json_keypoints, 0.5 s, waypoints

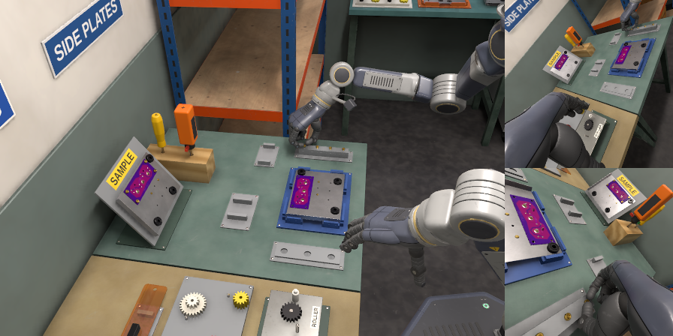R 522 -401 25, 5 2 -100, 95 31 6, 0, tips 18 35 106, 19 54 108, 6 43 72, -10 40 64, -21 39 58. L 480 220 252, 0 0 -100, -62 78 0, 96, tips 15 12 123, 21 -106 124, 4 -106 125, -13 -107 122, -28 -104 102. Base. Camera 702 708 864, -2 -78 -63, -100 7 -6
{"right": {"points": [515.2, -404.0, 145.1, 512.1, -404.6, 24.7, 531.1, -398.3, 25.9], "thumb": [17.9, 34.6, 106.0], "index": [18.9, 53.8, 107.7], "middle": [6.5, 43.3, 72.0], "ring": [-9.8, 40.2, 64.1], "little": [-21.1, 39.2, 57.8]}, "left": {"points": [480.3, 220.2, 372.4, 444.3, 265.4, 252.3, 516.5, 174.6, 252.5], "thumb": [15.0, 12.0, 123.1], "index": [21.1, -105.7, 124.2], "middle": [4.0, -106.2, 125.3], "ring": [-12.5, -106.9, 121.5], "little": [-28.1, -104.4, 102.2]}, "base": [0.0, 0.0, 0.000]}

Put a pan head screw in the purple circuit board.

{"right": {"points": [521.0, -380.0, 164.7, 518.8, -380.9, 44.3, 537.8, -374.6, 45.6], "thumb": [17.9, 36.2, 105.3], "index": [19.0, 52.1, 107.0], "middle": [6.4, 43.2, 71.8], "ring": [-9.9, 40.1, 63.8], "little": [-20.5, 39.2, 58.3]}, "left": {"points": [480.3, 220.1, 372.5, 444.3, 265.3, 252.4, 516.5, 174.5, 252.6]}, "base": [0.1, 0.1, 0.000]}
